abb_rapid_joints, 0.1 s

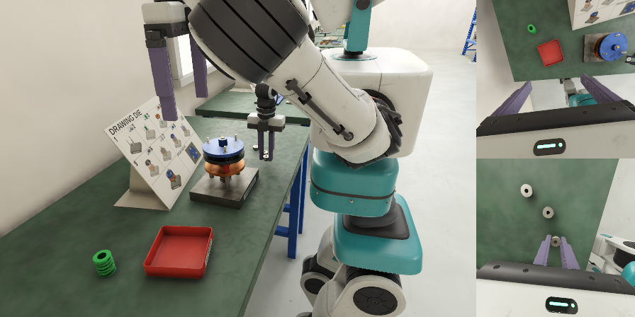R joints 89 66 -103 134 -100 80 -15, 318 -248 873, 0 0 -100, -99 10 0, 24. L joints 145 46 -106 96 131 -110 53, 366 238 1236, 0 0 -100, 0 -100 0, 128. Torso joints 368. Base. Camera 112 724 1394, 28 -84 -47, -96 -29 -5
T_ROB_R: MoveAbsJ [89.4,65.8,-103.5,134.0,-100.0,80.3,-15.2], vmax, fine, tool0;
T_ROB_R: g_MoveTo 24.2;
T_ROB_L: MoveAbsJ [145.4,45.5,-106.2,96.0,131.1,-110.1,52.7], vmax, fine, tool0;
T_ROB_L: g_MoveTo 128.0;
Set_torso [367.9];
Set_base [0.0,0.0,0.0];

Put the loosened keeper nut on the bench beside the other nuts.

T_ROB_R: MoveAbsJ [87.8,66.0,-104.2,133.6,-102.0,78.7,-14.8], vmax, fine, tool0;
T_ROB_R: g_MoveTo 0.4;
